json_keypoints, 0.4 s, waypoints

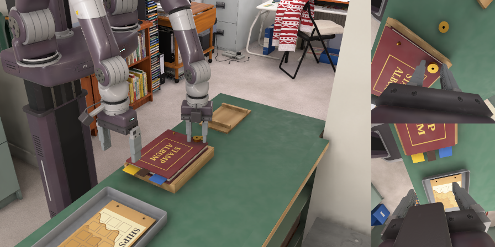R 428 -260 166, 1 0 -100, 100 0 1, 94. L 483 33 72, 1 0 -100, 89 45 0, 38. Base. Camera 1049 -892 747, -48 72 -50, 84 55 -1
{"right": {"points": [427.0, -260.8, 285.6, 371.1, -260.1, 165.2, 484.7, -260.7, 166.1]}, "left": {"points": [481.7, 33.3, 191.6, 508.5, 45.8, 71.7, 456.5, 19.8, 71.4]}, "base": [0.0, 0.0, 0.000]}

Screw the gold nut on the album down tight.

{"right": {"points": [427.1, -260.8, 285.5, 371.2, -260.1, 165.1, 484.8, -260.7, 165.9]}, "left": {"points": [480.9, 33.4, 191.6, 486.4, 61.6, 71.6, 478.1, 4.0, 71.7]}, "base": [0.1, -0.1, 0.000]}
